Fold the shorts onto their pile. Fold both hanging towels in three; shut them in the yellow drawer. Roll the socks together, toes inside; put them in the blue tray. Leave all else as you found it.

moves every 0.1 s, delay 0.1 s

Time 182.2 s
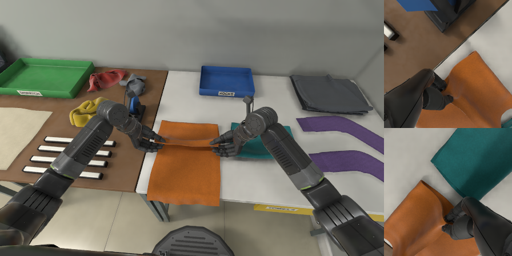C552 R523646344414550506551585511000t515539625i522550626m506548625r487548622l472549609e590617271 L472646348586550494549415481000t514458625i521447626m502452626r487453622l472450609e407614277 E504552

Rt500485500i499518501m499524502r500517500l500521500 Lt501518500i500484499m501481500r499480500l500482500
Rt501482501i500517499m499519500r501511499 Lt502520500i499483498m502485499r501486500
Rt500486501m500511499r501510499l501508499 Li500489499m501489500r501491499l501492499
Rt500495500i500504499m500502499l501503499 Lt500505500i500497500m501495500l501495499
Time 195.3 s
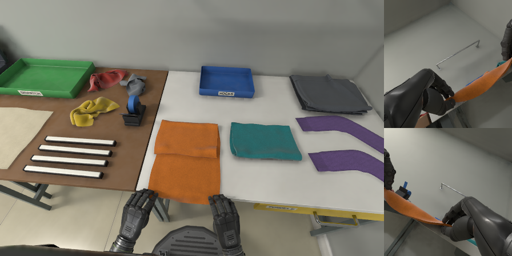C552 R519659295478537590491407536004t515535626i521555626m504553628r487557621l472553609e573621193 L469659299535537586486593465005t515467625i521449626m504446626r487443621l472441610e425616196 E504552

Rt501514495i499492497m500492496r500492500l500497500e526503521 Lm500503498r500507500l500508499
Rt502526489i498485494m501487494e525503523 Lt502478493i499510496m501507496r500507500
Rt504537481i498479490m501483492e524503525 Lt504465485i498516492m501510494
R500501501t505538480i499478490e522502527 L500500501t505460481i497520490m501511494
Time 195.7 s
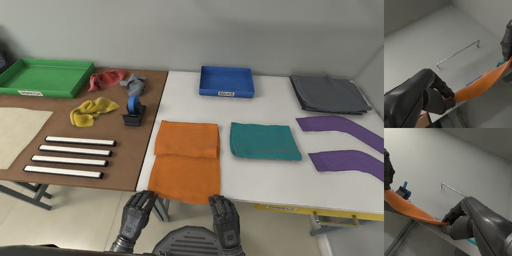C552 R519659295478537590491407536001t515537625i520553626m503554627r487550622l472549609e584623202 L469659299535537586486593465002t515468626i522452625m504449626r487451622l472450609e425616196 E504552

R500500501499500500500e516500520 L500498501
R500496501498500500500e510498508 L500495502498500501500
R499489502496500499500 L500489502496500501500
R500482503494500498500 L499482503495500502500
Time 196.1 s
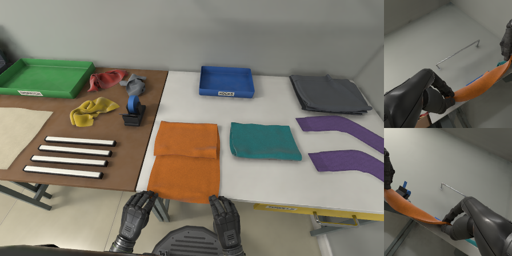C552 R519658295478538590491407537000t516537625i520552626m510553627r487547622l472549609e591623210 L469658299535539586485592464000t515465625i521450626m505450625r487453621l472451609e425615195 E504552

R501477505492500498500 L500477505493500503500
R501475507490501498500 L501475507490500504500
R500475510489501498500 L501475509489499504500
R500476511489501498500e496495484 L500476511490499504500
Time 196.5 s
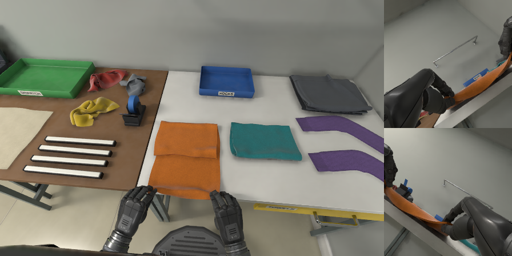C552 R520650297480549585488413548000t516537625i520552626m509553627r487547622l472549609e594619205 L469650300533549581481587455000t515465625i521450626m505450625r487453621l472451609e422610190 E504552

R501480510491501498500e498497491 L500481510491499504500
R501486508494501498500e499499497 L501486507494499503500
R500492505496500499500e500499499 L501492504497499501500
R500496503
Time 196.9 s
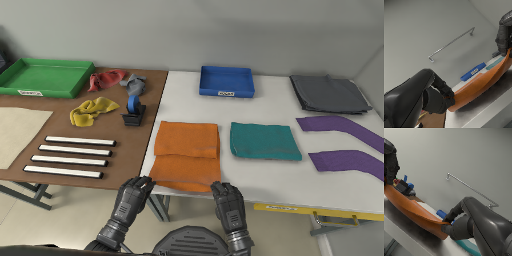C552 R520642300482560578487420559000t516537625i520552626m509553627r487547622l472549609e592618200 L469642304529561574478580444000t515465625i521450626m505450625r487453621l472451609e421608188 E504552

L500499501
hold
hold
Re507500507
Re516500520
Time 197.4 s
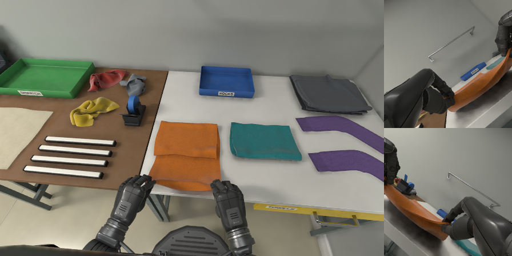C552 R520641301482562577486421560000t516537625i520552626m509553627r487547622l472549609e592618200 L469641304529561574478579443000t515465625i521450626m505450625r487453621l472451609e421608188 E504552

Re522500530
Re522499534
Re519499534
Re517498535
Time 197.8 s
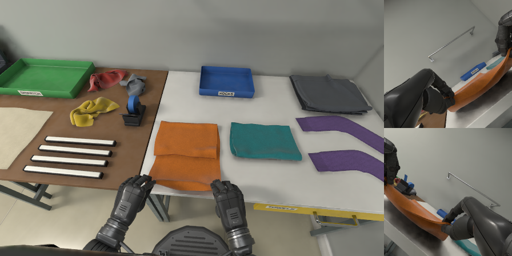C552 R520641301482561577486421560000t516537625i520552626m509553627r487547622l472549609e600618212 L469641304528561574478579443000t515465625i521450626m505450625r487453621l472451609e421608188 E504552

Re514497536
Re512496536
Re509496535
Re507496535
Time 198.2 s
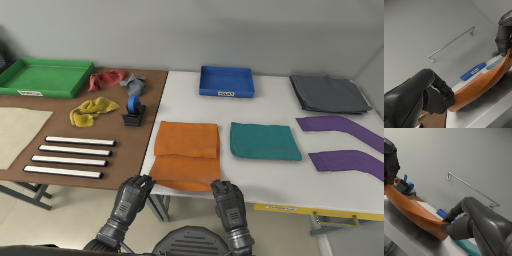C552 R520641300482561577487421560000t516537625i520552626m509553627r487547622l472549609e607617227 L469641304528561574478579443000t515465625i521450626m505450625r487453621l472451609e421608188 E504552

Re505495535
Re503495534
Re501496523
hold
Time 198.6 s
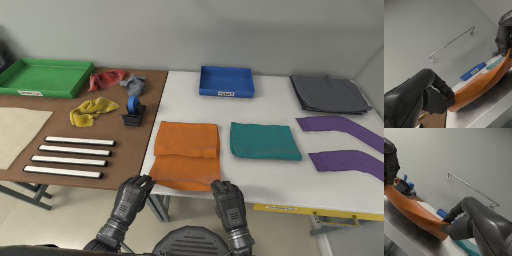C552 R520641300482561577487421560000t516537625i520552626m509553627r487547622l472549609e609615242 L469641304528561574478579443000t515465625i521450626m505450625r487453621l472451609e421608188 E504552

hold
L500500501
hold
L500499502499500500500
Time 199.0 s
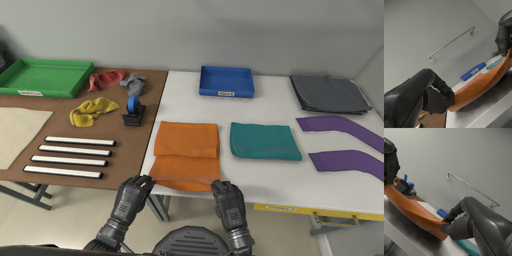C552 R520641300482561577486421560000t516537625i520552626m509553627r487547622l472549609e609615244 L469641304528561574478579443000t515465625i521450626m505450625r487453621l472451609e421608188 E504552

R500497503499501500500 L500497504498500501500
R500493506 L500493507496500502500
R500486511498502499500 L501486512493500503500
R501481517496504499500 L502480518490500503500
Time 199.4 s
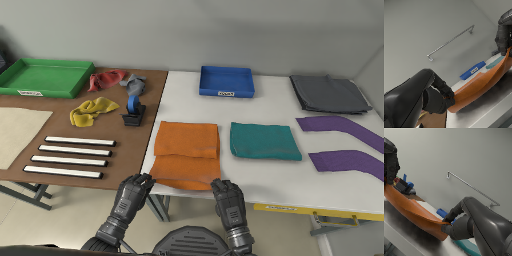C552 R520640301483562576487422561000t516537625i520552626m509553627r487547622l472549609e609615245 L469640305528564572477577441000t515465625i521450626m505450625r487453621l472451609e421608188 E504552

R501477522495505499500 L502476524488500504500
R501477525495505499500 L502476527486500505500
R501480528495506499500e492502519 L502479528485500506500
R501484529494506499500 L502484529485500506500
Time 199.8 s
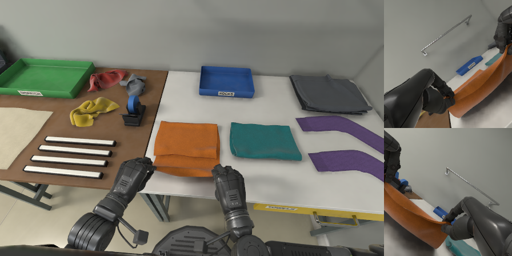C552 R521631310489567573490426566000t516537625i520552626m509553627r487547622l472549609e608615249 L470631314524576560473564429000t515465625i521450625m505451625r487453621l472451609e419616198 E504552

R501487530493506499500 L503487531486501506500
R501490531492507498500 L503490532486501506500
R501492533491508497500 L503493533486501506500
R502493535490508497500 L503494535486500505500
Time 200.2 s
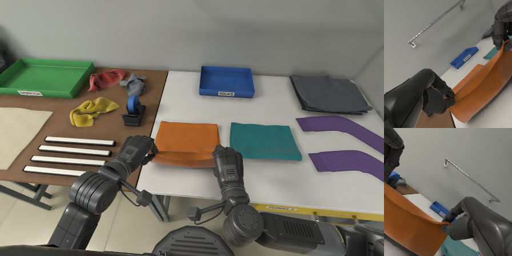C552 R521626322497574567495433574000t516537625i520551626m509553627r487547622l472549609e602616258 L471626326517589542467546417000t515465625i521450625m505451625r487453621l472451609e420627224 E504552

R502494535490508498500 L503495536486500505500
R502496535490508498500 L503496536486501506500
R502499534490507499500 L503498535487501506500
R502502533489506499500e480499519 L503502533488500505500
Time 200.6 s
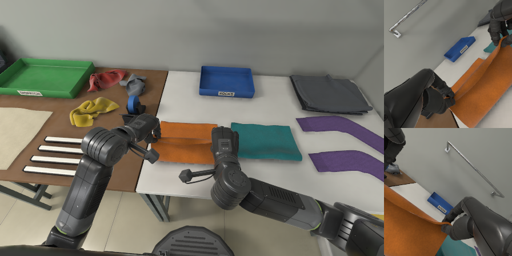C552 R522624336507584555502445584000t515537625i520551626m509552627r487547622l472549609e593617269 L472625340509597523464525410000t515465625i521451625m505451625r487453621l472451609e424629255 E504552

R502507532488507500500e474505511 L503508532489500505500
R502511532488507500500e469510505 L503513531489500505500
R502516531488507500500e466512502 L503516531489500504500
R503518529489506500500e468508504 L502518530489500504500
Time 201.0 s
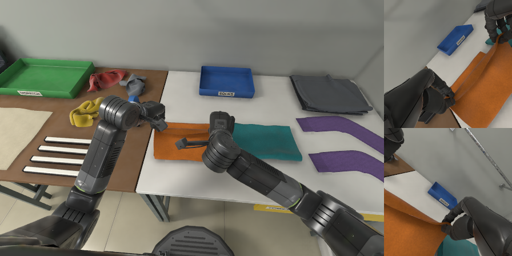C552 R523628349512592538511461591000t515538625i520551626m509552627r487547622l472549609e582618274 L473628353502600505462506408000t515465625i521451625m505451625r487453621l472451609e429625274 E504552

R503519528488506501500e466506504 L503519528490500504500
R503519527488505501500e462505503 L503519526491500504500
R502521525488504501500e460503503 L503521524492500504500e504484524
R503523523488504502500e462499505 L502522522492500504500e501483523
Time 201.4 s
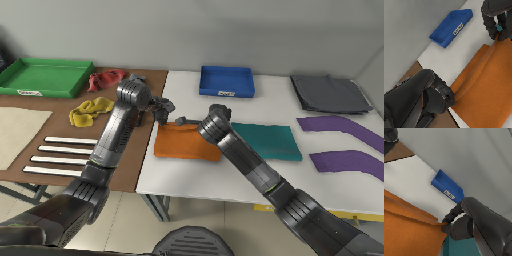C552 R524636361513597519519478596000t515537625i520551626m509553627r487547622l472549609e567621276 L474637365496599489462489408000t515465625i521451625m505451625r487453621l472451609e434619286 E504552

R502522520489503502500e468495507 L501522519493500504500e504485519
R502519516490502501500e476493509 L502519515495500503500e505487516
R503513510493502501500e484494508 L502514510497500502500e501490512
R502508505497501500500e491496505 L500508506498500501500e498493508
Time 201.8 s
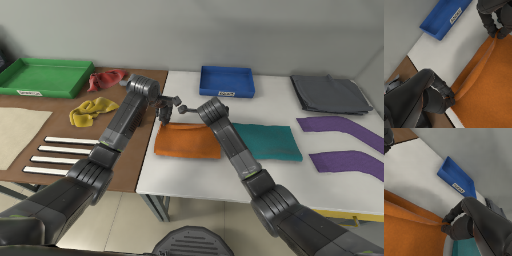C552 R525646369511599501524497597000t515537625i520551626m509552627r487547622l472549609e553619279 L475646373491597478463476410000t515466625i521451625m505451624r487453621l472451609e436612295 E504552

R501503502499500500500
L500500499
hold
hold
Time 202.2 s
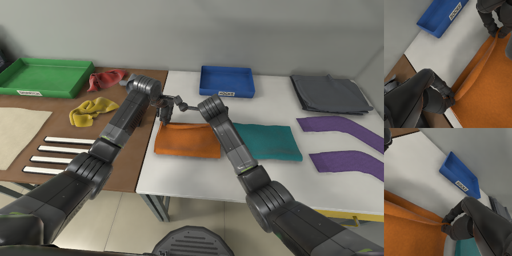C552 R525649371510599497524500597000t515537625i520551626m509552627r487547622l472549609e551618280 L475649374490597476463474411000t515466625i521451625m505451624r487453621l472451609e435610297 E504552

hold
hold
R501499498 L501498498
R501498497
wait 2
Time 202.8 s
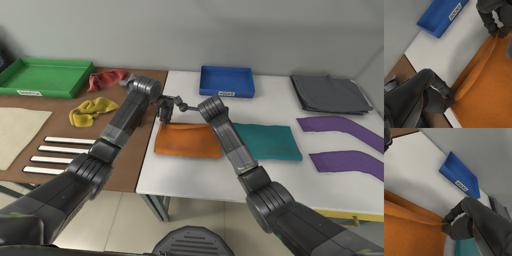C552 R525648370510599497524500597000t515537625i520551626m509552627r487547622l472549609e551618280 L475649374490597476463474411000t515466625i521451625m505451624r487453621l472451609e435611296 E504552

hold
R501499499
R501500500t504536482i499481491m496486493r500501500l500501500 Lt504464482i497519490m500508496r500499500l500499501
R501503502t502521490i500495497m495497496r499509501l498509501 L501503501t502478491i499506497m499497499r499490501l498492502
R501505503t500496498i501512500m495513498r499521502l498520501 L501506503t500502498i500486501m499487500r499477502l498480502
Rt500481500i501522500m499525501r500523501l499524500 Lt499516500i500478501m499475502r499478500l501474500
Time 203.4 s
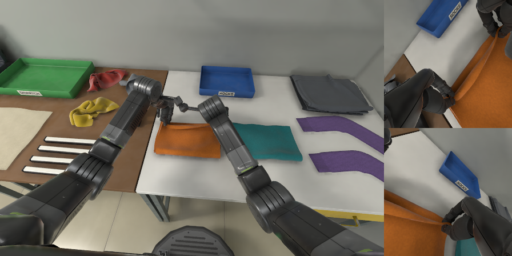C552 R525650371510599497524500597000t515538624i521553626m506554626r487552622l471554610e551618280 L475650375490597476463474411001t516464625i522449626m505448625r487448622l471446610e435611297 E504552

Rt500477500i500522499m499521499r501514499l501517499 Lt499520500i499479500m499479500r501486499
Rt500483501i500514499m500511499r501509498l502510499 Li499484499m500486500r501490499l502491498
Rt500494500i500504499r500506499l502505499 L500499499t500505500i499493499m500496499l501497499
Li500498499m500499500
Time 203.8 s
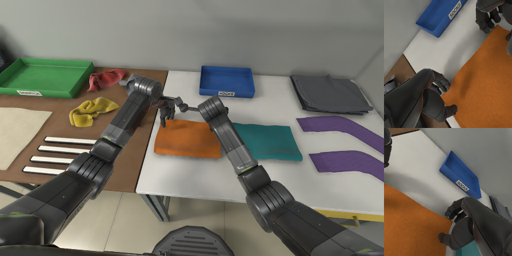C552 R525650371510599497524500597043t515518624i521576625m504576625r487573621l472576609e551618280 L475650375490597476463474411041t515482624i521425626m504425625r487427622l472423609e436610297 E504552

Rt500501500m500499500r500502500l500501500 Ll500499500
hold
Ri500500501
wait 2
R501499502501500500500 L501498502501500499500
R501499506502500499500 L501498505503500499500
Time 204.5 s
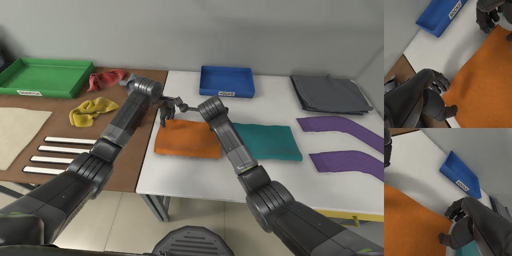C552 R525650371510599497524500597042t515518624i521575626m504575625r487576621l472578609e551618280 L475651375490597476463474411042t515482625i521425625m504425625r487424622l473422609e436610297 E504552

R501499511504500499500e503496507 L501498510507500498500
R501498515506500499500e507494508 L501498514510500496500
R502496517508499498500e509494509 L501497517512500495500
R503494518510499497500e511494508 L501494517513500494500
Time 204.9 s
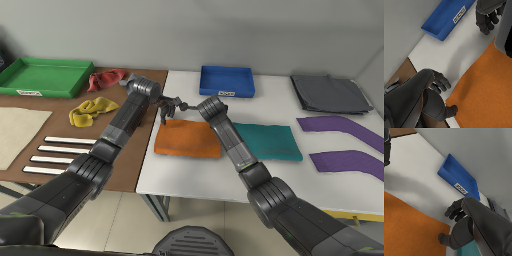C552 R525650376511599503524495597042t515518624i521575626m504575625r487576621l472578609e552616282 L475650380494599485462484409042t515482625i521425625m504425625r487424622l473422609e435611296 E504552

R504488515512499497500e514496506 L500488514514500494500
R505482511513498498500e514498502 L499480512515499494500
R507480505512498498500 L498479505512499496500
R509482499510498499500 L497481500508499497500
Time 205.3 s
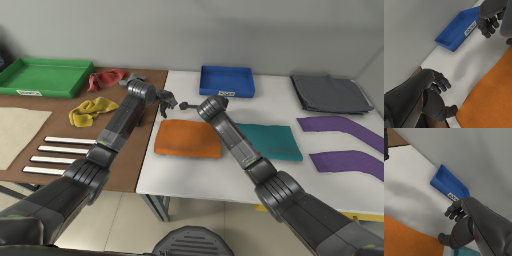C552 R527645384515597519522478595042t515518624i521575626m504575625r487576621l472578609e558615285 L476646387502600505462505408042t515482625i521425625m504425625r487424622l473422609e433613293 E504552

R511482496509498499500 L496482497506498498500
R514482494509498499500 L496481496506498498500
R516482492510498499500 L495481495505498498500
R518483490510498499500 L494482493505498498500
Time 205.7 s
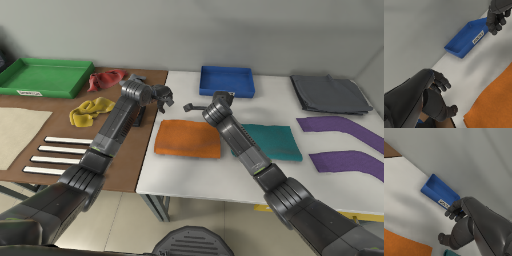C552 R531638383516593533518464592042t515518624i521575626m504575625r487576621l472578609e564617281 L474638388506599516465517408042t515482625i521425625m504425625r487424622l473422609e430615290 E504552

R517484489508499499500 L495484491505499498500
R516486488507499500500 L495486490504499498500
R512490491505499500500 L496490492503499499500
R508494494503499500500 L497494494
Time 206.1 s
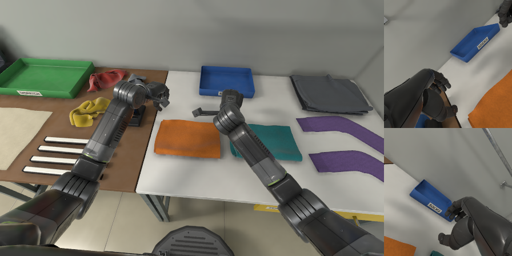C552 R538631380516588545516453587042t515518624i521575626m504575625r487576621l472578609e573621275 L471631385508597523467524409042t515482625i521425625m504425625r487424622l473422609e427617286 E504552

R504497497 L499497497501500500500
L500498499
hold
hold
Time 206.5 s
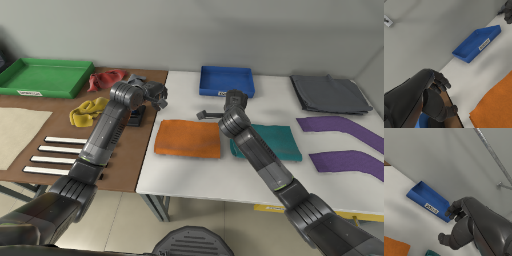C552 R541630378516587547515450585042t515518624i521575626m504575625r487576621l472578609e575621273 L471630384508597525468526409042t515482625i521425625m504425625r487424622l473422609e426618285 E504552

hold
hold
R500498499
hold
hold
R500499499
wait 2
B497496500
B491489500
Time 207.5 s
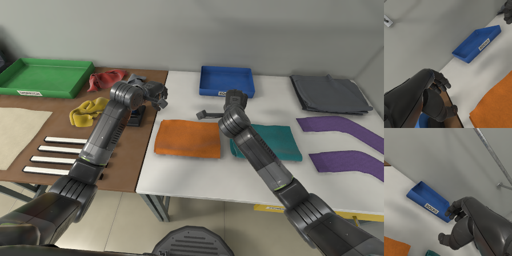C552 R540630378516587547515450586042t515518624i521575626m504575625r487576621l472578609e575621273 L471630384508597525468526409042t515482625i521425625m504425625r487424622l473422609e426618285 E504552

B484481501
B478473501
B472466501
B467460501
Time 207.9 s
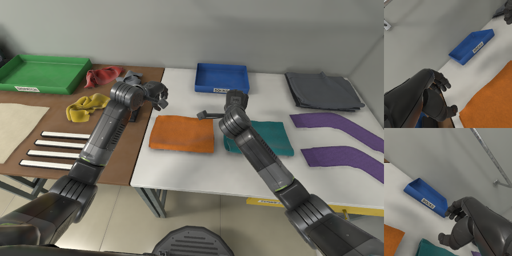C552 R541630378516587547515450586042t515518624i521575626m504575625r487576621l472578609e575621273 L472630383509597525468526409042t515482625i521425625m504425625r487424622l473422609e425618286 E504552

B463456501
B460452501
B458449501
B456447501
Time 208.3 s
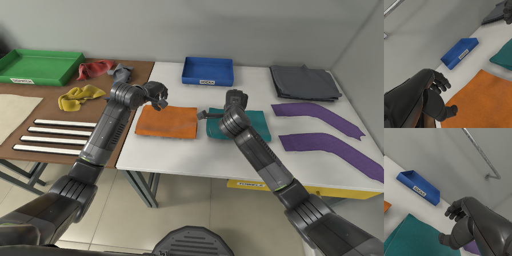C552 R541630378516587547515450586042t515518624i521575626m504575625r487576621l472578609e573621275 L471630383508597524468526409042t515482625i521425625m504425625r487424622l473422609e423618287 E504552

R501499499 B456447501
B457448502
B459451502
B461453501
